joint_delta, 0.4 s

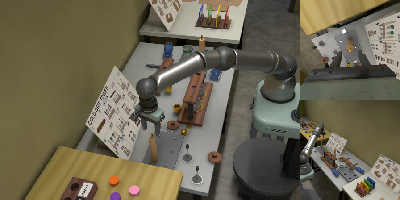R joints -39 59 22 35 -19 89 -23, 533 501 222, 1 0 -100, 97 -26 0, 51. Torso joints 417. Camera 178 1348 1217, 28 -69 -67, -95 -30 -8

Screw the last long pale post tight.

R511502497571500430511500
